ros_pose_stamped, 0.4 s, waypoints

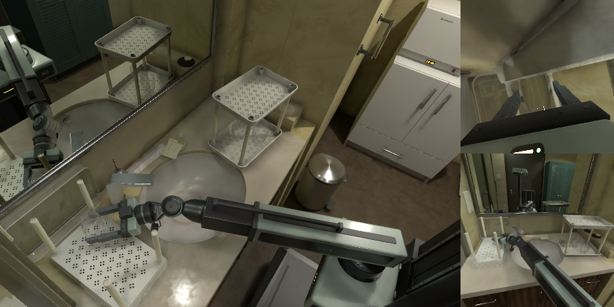R 828 427 907, 70 68 -22, -70 71 -1, 76. Camera 331 621 1791, 26 -61 -75, -85 -51 12
pose: {position: {x: 0.8284, y: 0.4272, z: 0.9072}, orientation: {x: -0.299, y: 0.723, z: 0.234, w: 0.578}}
gripper: {position: 0.0763}

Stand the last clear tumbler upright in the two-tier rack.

pose: {position: {x: 0.8292, y: 0.4274, z: 0.9074}, orientation: {x: -0.298, y: 0.718, z: 0.234, w: 0.583}}
gripper: {position: 0.0363}
